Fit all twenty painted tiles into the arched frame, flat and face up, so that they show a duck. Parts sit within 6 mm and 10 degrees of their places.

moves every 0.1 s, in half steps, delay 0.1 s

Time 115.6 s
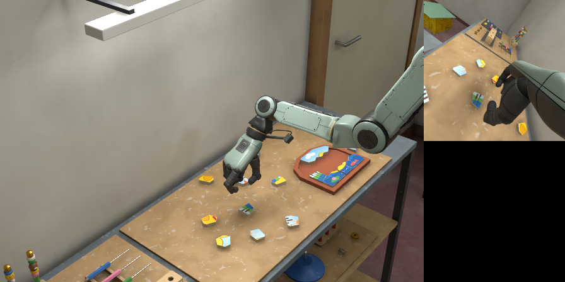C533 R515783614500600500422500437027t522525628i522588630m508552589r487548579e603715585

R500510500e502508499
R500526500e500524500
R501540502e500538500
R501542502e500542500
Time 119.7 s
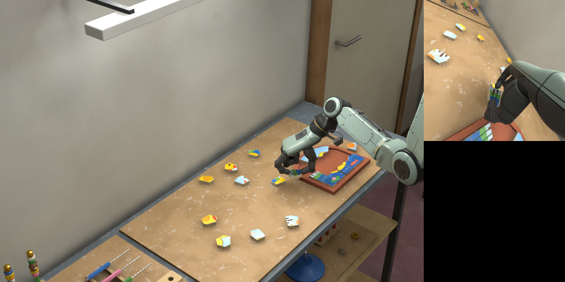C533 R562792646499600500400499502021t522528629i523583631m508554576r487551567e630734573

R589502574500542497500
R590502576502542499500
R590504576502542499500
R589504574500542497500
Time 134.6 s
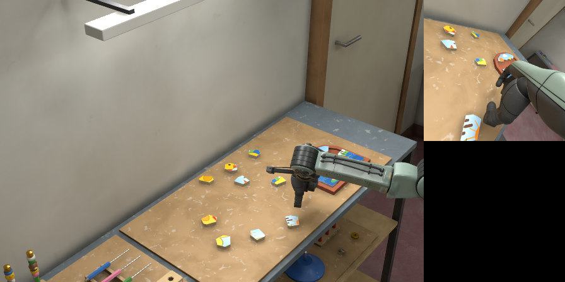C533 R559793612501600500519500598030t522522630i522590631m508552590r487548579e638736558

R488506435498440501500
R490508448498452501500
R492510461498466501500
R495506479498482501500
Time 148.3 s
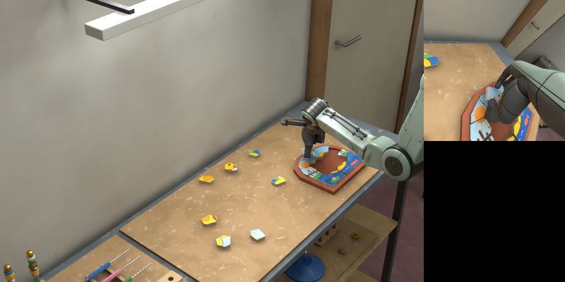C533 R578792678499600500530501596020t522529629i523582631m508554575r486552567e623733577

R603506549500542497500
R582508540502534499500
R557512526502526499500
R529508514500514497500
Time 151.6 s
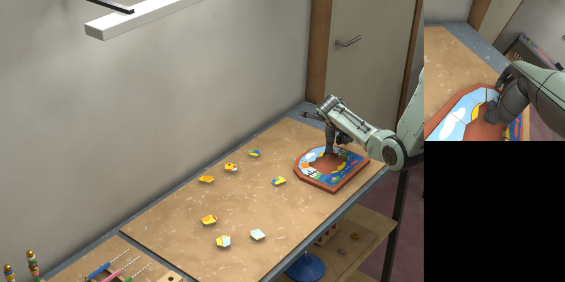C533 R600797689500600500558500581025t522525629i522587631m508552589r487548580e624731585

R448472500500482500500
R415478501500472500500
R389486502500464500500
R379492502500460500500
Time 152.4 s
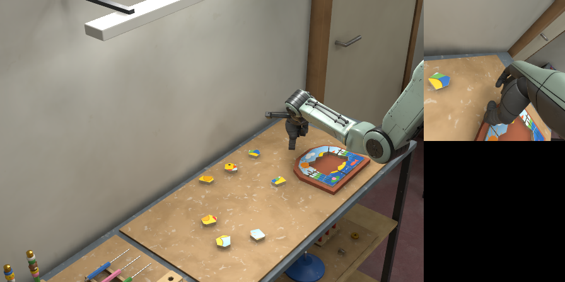C533 R559791690501600500515500599026t522525629i522588631m508552589r487548580e613728590

R388508501500462503500
R412512501501470502500
R440514501501480502500
R468510500500490503500
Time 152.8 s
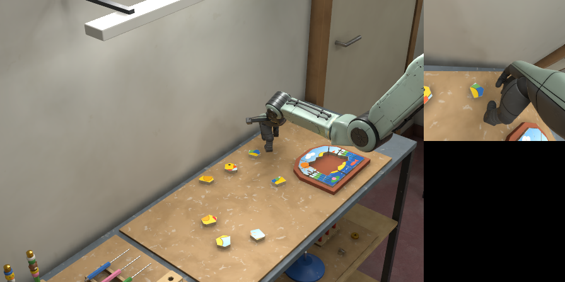C533 R538794690501600500489500599026t522525629i522588631m508552589r487548580e603722597

hold
hold
hold
hold
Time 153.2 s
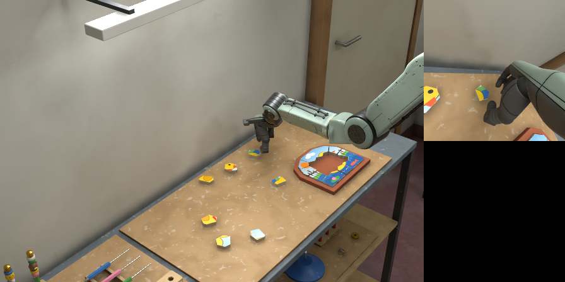C533 R535794690500600500487500599026t522525629i522588631m508552589r487548580e600720598

hold
R486510498
R472520495
R473522497
R483524497
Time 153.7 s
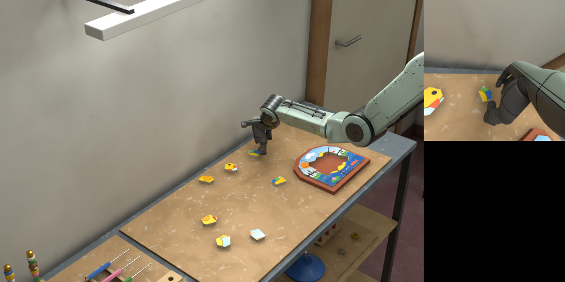C533 R532797689500600500487500599026t522525629i522588631m508552589r487548580e598719599

R493522497
R499518498t500502500i500498500
R500510500t500505500i501494500
R500506500t500505500
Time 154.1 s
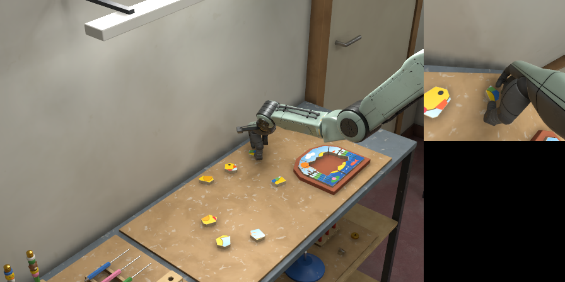C533 R530801689500600500487500599026t522525629i522587631m508552589r487548580e595716601

Rt500504500i501494500
Ri500494500
Rt500500499i500498499
R502502499t501502498i501496497m500500497r500501497
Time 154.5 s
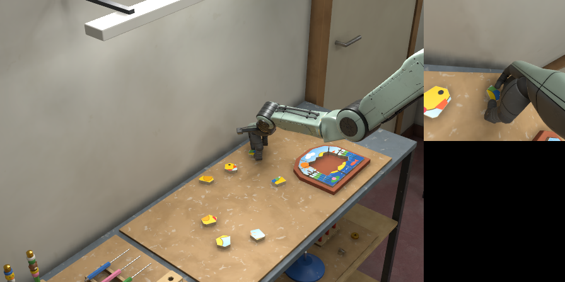C533 R530802689500600500487500599020t522528630i523581632m508552589r487548580e595716602

Rt500505498i501495497m500500496r500500496
hold
Rt500506498i501492497m500500496r500500497
R501496502m500500496r500500497
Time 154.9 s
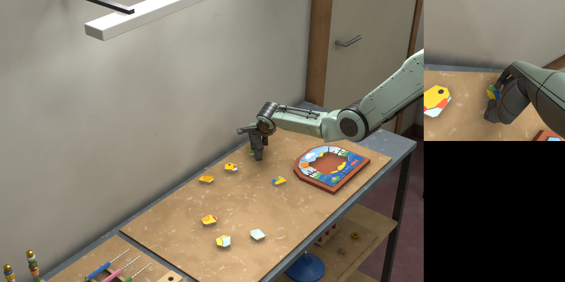C533 R530802689500600500487500599020t523529629i523582631m508552585r487548576e595716602

R501490502m500500496r500500497
R500480500m500500496r500500497
R503470498m500500496r500501497
R523466494500502500500
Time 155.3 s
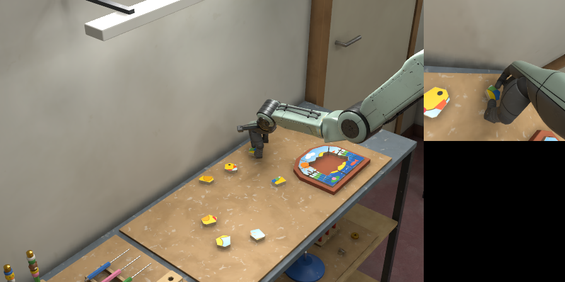C533 R530799689500600500487500599020t523529629i523582631m508552580r487549572e596717601

R549468490500508500500m500501497r500501497
R582478484500514500500
R605486480500516500500
R614492478499518498500t499505498i501492498m500501499r499501498
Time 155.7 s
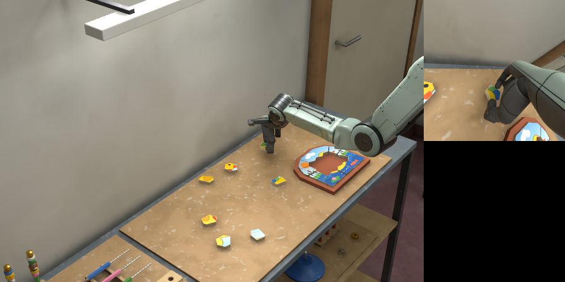C533 R544793686500600500494500600020t523529629i523582631m508553576r487550569e605724594

R614496478499518498500
R613500477500518500500
R616502477500518500500
R616502477499518498500
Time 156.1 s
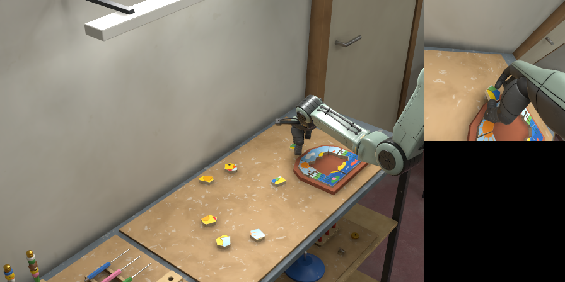C533 R569792681499600500507500600020t523529629i523582631m508554576r486551567e620732582

R614504478500520497500
R612506478500520497500
R607508478499516498500
R586510483499512498500
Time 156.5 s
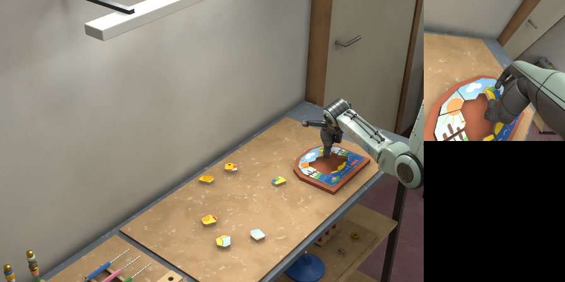C533 R593793676499600500521500598020t523529629i523582631m508554576r486551567e630735570

R558510489500510497500
R530508494500506497500
hold
hold
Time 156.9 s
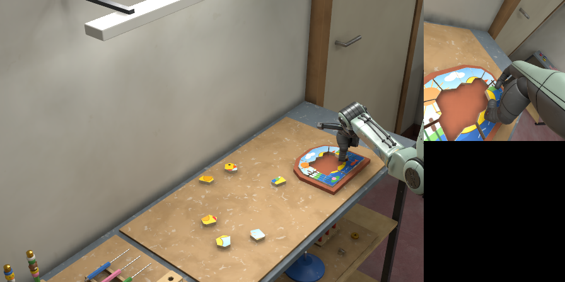C533 R604794674500600500527500596020t523529629i523582631m508554576r486551567e634736564

hold
R498504501
R498510501
R498514501
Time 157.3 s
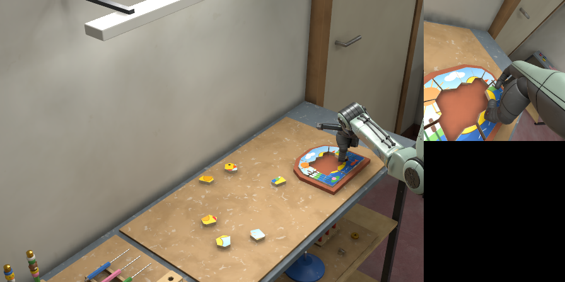C533 R604795674500600500527500596020t523529629i523582631m508554576r486551567e634736564

R500514500
R500512500
R500512500
R504510499
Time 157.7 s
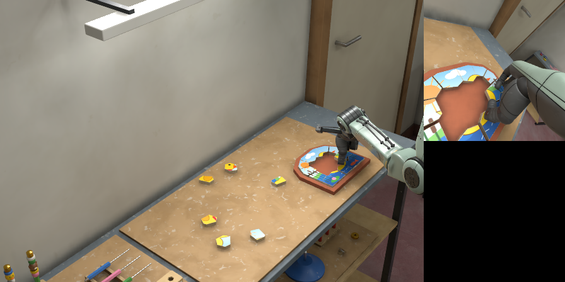C533 R604798674500600500527500596020t523529629i523582631m508554576r486551567e634736565

R510506500
R509502499
R506500498t499504498i501494497r500501500
Rt500501499i501498499
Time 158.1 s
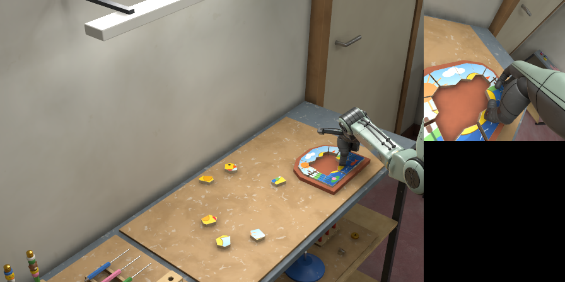C533 R605799674500600500527500596020t523529629i523582631m508554576r486551567e635736564

Rt500499500i500501500r500499500
Rr500499500
Rt500498500i499501500
Rt500498500i500502500
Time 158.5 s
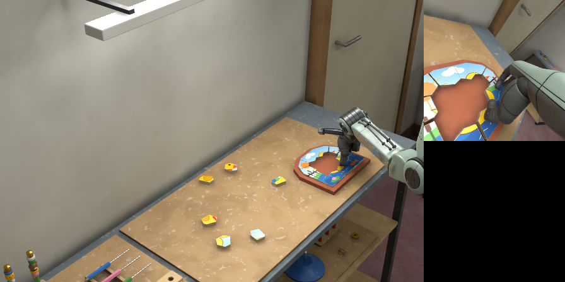C533 R606799674500600500527500596022t523527629i523583631m508554576r486550567e635736564

Rt500497500i500504500
hold
Rt500499500
Ri499501500
Ri499501500
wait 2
R500488500
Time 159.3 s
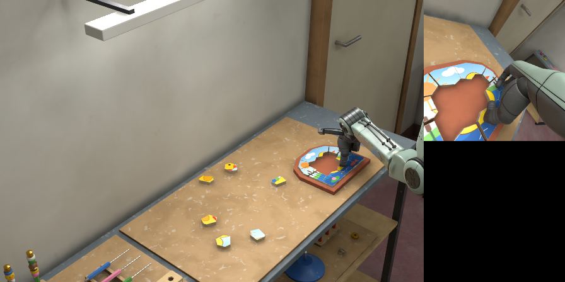C533 R606799674500600500527500596027t522525629i522587631m508554576r486550567e635736564

R496476501t500499500i500502500m500500501r500500501
R477470499500496500500t500498500i500504500m500499506r500499506
R453470499500492500500i500503499m500499507r500499508
R424478497500488500500m500500507r500500508
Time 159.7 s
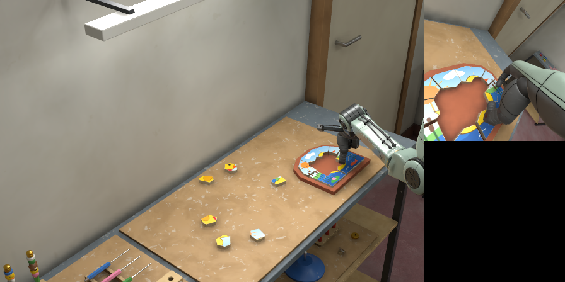C533 R604795674500600501526499597028t522524629i522589631m508554577r486550569e634736564

R402486496498484501500m500500507r501499506
R392492496498482501500m500500506r501499504
R392494496500480500500t499500499m500499505r500499503
R393496494500480500500
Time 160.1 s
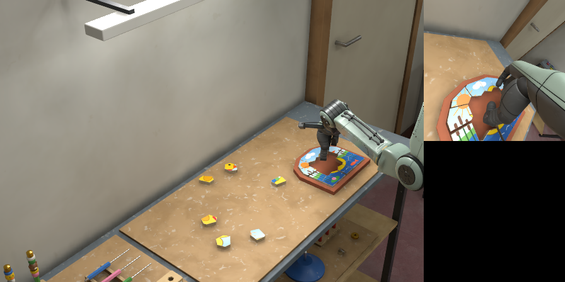C533 R584791673500600500515500599030t523523629i522590630m508553587r487549578e630735570

R393498494498482501500
R392500496500482503500
R392500496500482503500
R393500494500482503500
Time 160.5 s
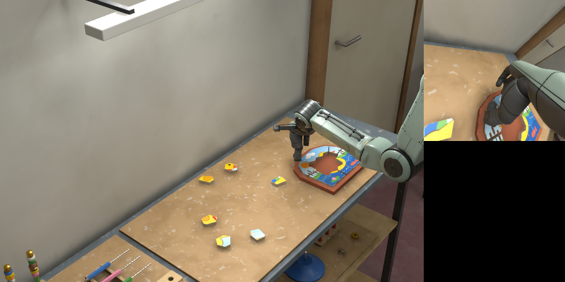C533 R560791672501600500501500600029t522523628i522590630m508552589r486548580e621733577

R393500494500480503500
R393502494500480500500
R392504496500482500500
R394506496500482503500
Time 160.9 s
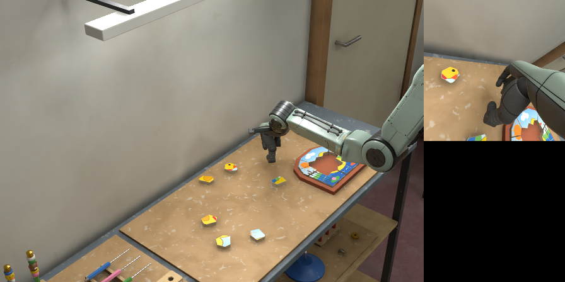C533 R536791671501600500486500599029t522523628i522590630m508552590r486548580e608728584

R402508496500482503500
R422510496501486502500
R447512498501492502500
R474510498500496503500
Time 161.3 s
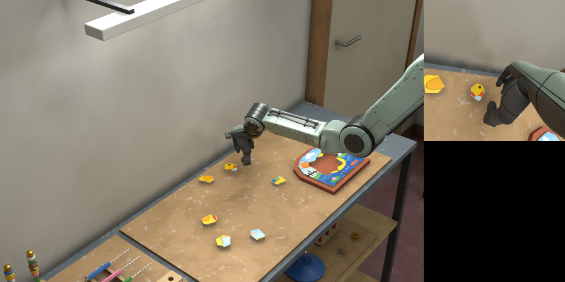C533 R515793670501600500474500597029t522523628i522590630m508552590r486548580e594721591

hold
hold
hold
hold
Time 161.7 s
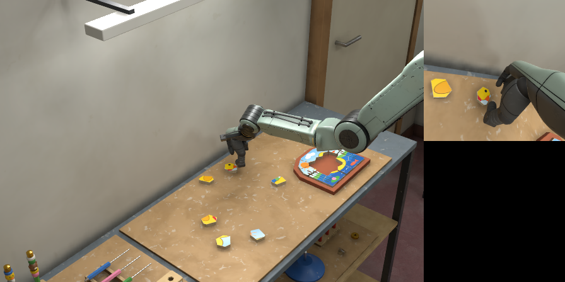C533 R511794670500600500472500596029t522523628i522590630m508552590r486548580e592719592

hold
R485510496
R473520492
R475522493
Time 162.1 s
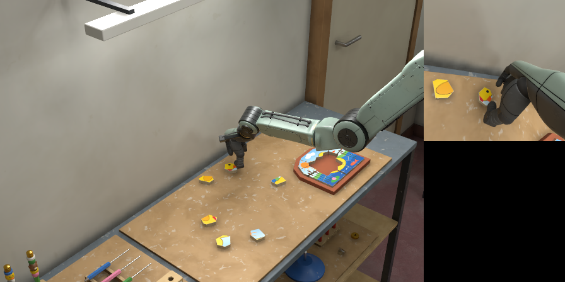C533 R509796669500600500472500596029t522523628i522590630m508552590r486548580e591718592

R485524496
R493522497
R499518498t500501500i500498500
R502512499t500504500i500495500
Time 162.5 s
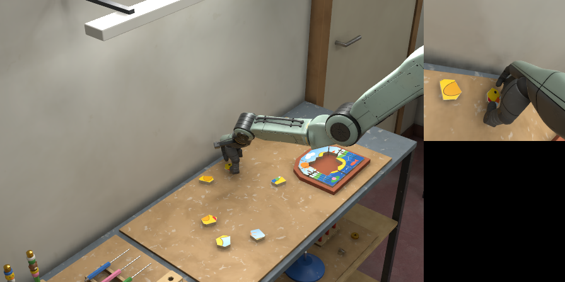C533 R506801668500600500472500596029t522523628i522590630m508552590r486548580e586715594

hold
R500502500t501504500i501495500
Rt501504500i501495500
Rt500499500i500499500
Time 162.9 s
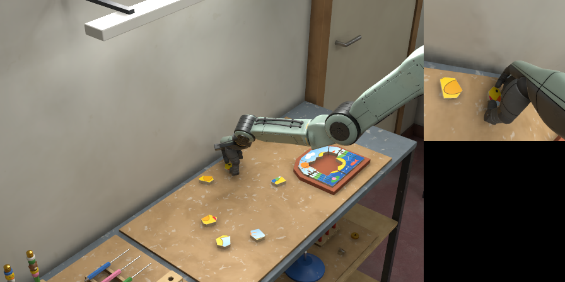C533 R506802668500600500472500596023t522527629i523585631m508552590r486548580e585714595

R500500500t500501500i500498499m500500499r500500499
Rt500504499i500496498m500500496r500500496
Rt500506499i501495498
Rm500500496r500500496
R500496500t500506498i501493498m500500496r500500497
R500488500m500500496r500500497
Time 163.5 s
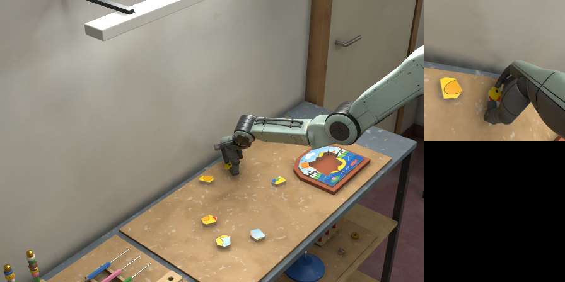C533 R506802668500600500472500596023t522527629i523585630m508552585r486548576e585714595

R500478500m500500496r500501497
R506472501500498500500m500500496r500501497
R522468504500492500500
R546470507500486500500m500500497r500501497
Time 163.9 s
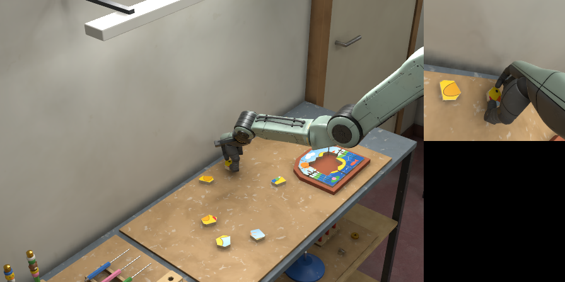C533 R507798668500600500472500596023t522527629i522585631m508552580r486549572e588716593

R573478510500480500500
R592486513500474500500m500501498r500501498
R605492514499470498500r500501498
R611496515499468498500
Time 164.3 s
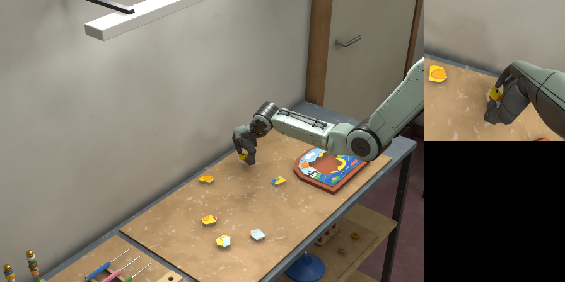C533 R521793670500600500458500591023t522527629i522585631m508553577r486550569e603725588

R614498515500468500500
R616498516500468500500
R616500516500468500500
R615502517499466498500
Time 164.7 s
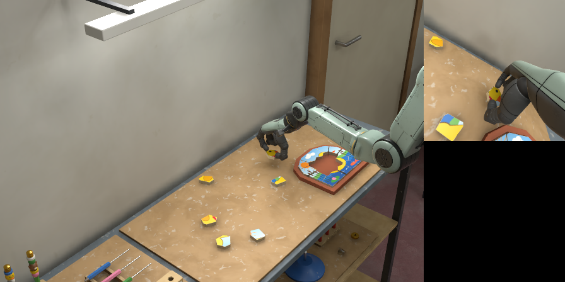C533 R546792674500600500437499578023t522527629i522585631m508553577r486551567e619731583

R615504517499466498500
R614502515499468498500
R612504514499468498500
R611506515499468498500
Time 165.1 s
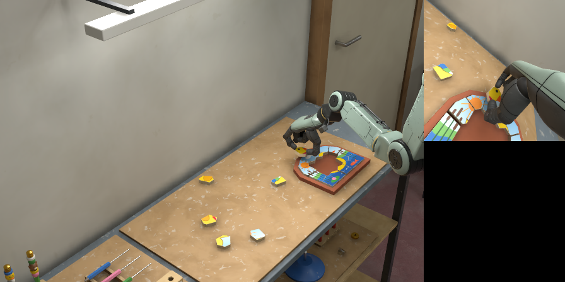C533 R572792677499600500420499559023t522527629i522585631m508553577r486551567e629733582

R594508515499472498500
R569512510499480498500
R541510506500488497500
R516504501
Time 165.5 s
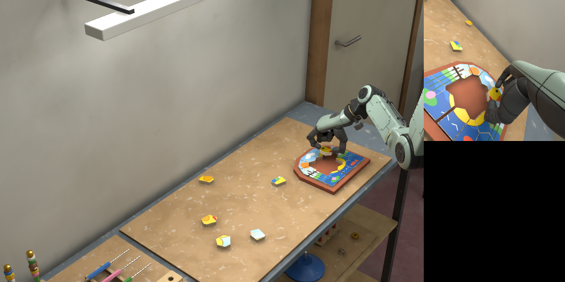C533 R592794679499600500409499542023t522527629i522585631m508553577r486551567e633732586

hold
R498500501499500498500
hold
R500500500
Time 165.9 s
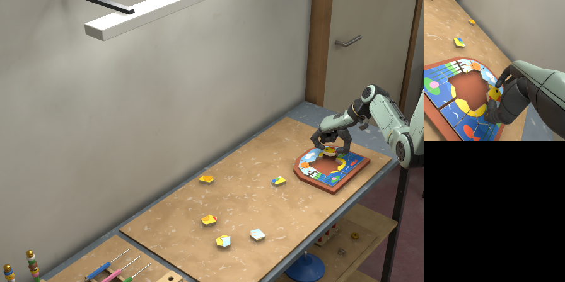C533 R594794680500600500408500540023t522527629i522585631m508553577r486551567e634732587

R499504498500502500500
R500508497500504500500
R500512497500504500500
R500514500
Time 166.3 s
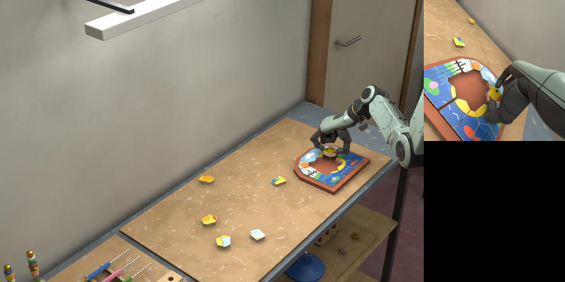C533 R594795680500600500409500541023t522527629i522585631m508553577r486551567e634732587

R498514501
R500512500
R501510502
R501506504
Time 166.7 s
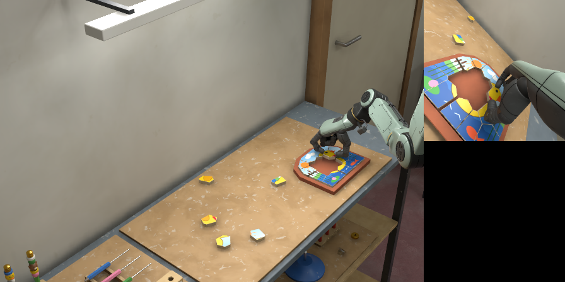C533 R594798680500600500409500542023t522527629i522585631m508553577r486551567e634732587

R499502506
R498500504m500501499r500501500
R500500503t500503499i501497499
Rt499500500i500501500m500499500r500499500
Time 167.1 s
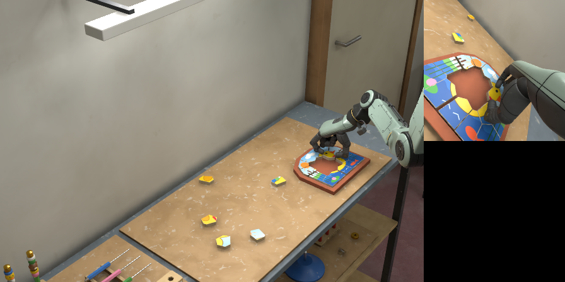C533 R594799680500600500409500542024t522527629i522585631m508554576r486551567e634731588

Rt500499500m500499501r500499500
hold
Rt500498500i499503500m500500502r500500502
Rt500497500m500500503r500499503
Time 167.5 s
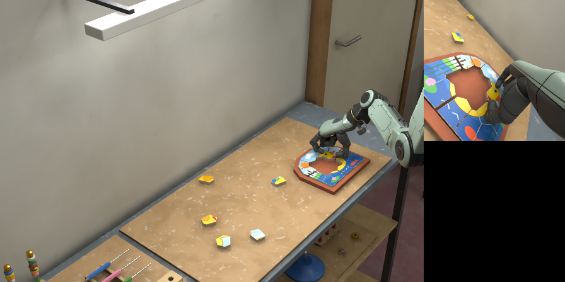C533 R594799681500600500409500542024t522526629i523586631m508553577r486551567e634731588

Rt500498500i500504500
Ri500503500
Ri500501500
hold
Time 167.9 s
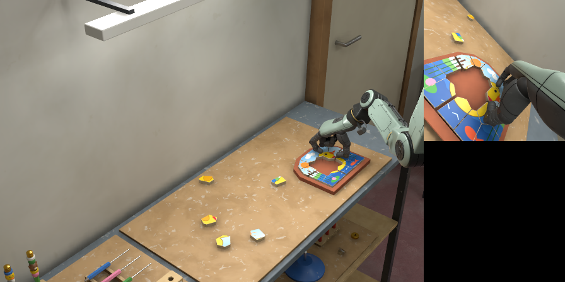C533 R594799681500600500409500542029t522524629i522590631m508553579r486550570e634731588

hold
R500488500i500499500
R496474498t500502500m500499510r500498510
R482468488500506500500t500506500i500496500
R464470474500514500500i500495500
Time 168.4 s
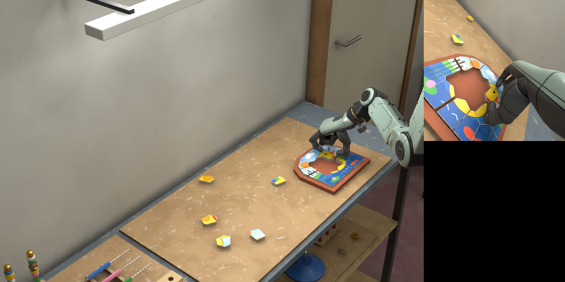C533 R594797681500600500409500542028t522524629i522589631m508552582r486549572e634732587

R444478459500522500500t500502500i500498500
R427486449500528500500t500501499i500498499m500501500r500501499
R418494443500528500500t500498500i500498500r500501500
R418496443500528500500t500498500i500499500
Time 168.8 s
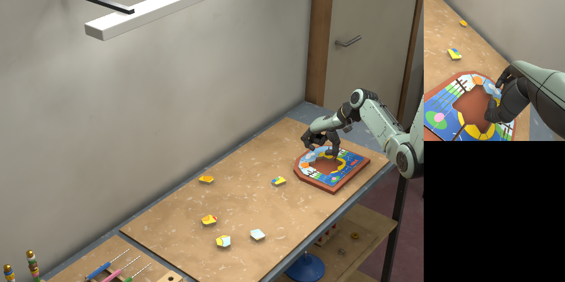C533 R582791672500600500417500556021t522528629i522585630m508552589r486548580e632734576

R421500443498530501500t500501500i500497500r500500499
R421504443500530503500t500501500i500499500m500500501r500499500
R422506445501528502500i500499500
R424508448501528502500t500501500i500501500r500500501
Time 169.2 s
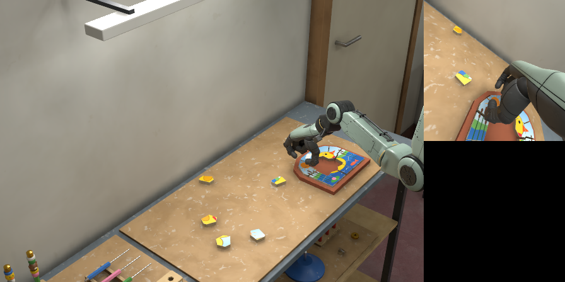C533 R564791660501600500431501573020t522528629i523582630m508553589r486549579e632735567

R441512458500522503500
R460516472498516501500
R481510487
R493502497
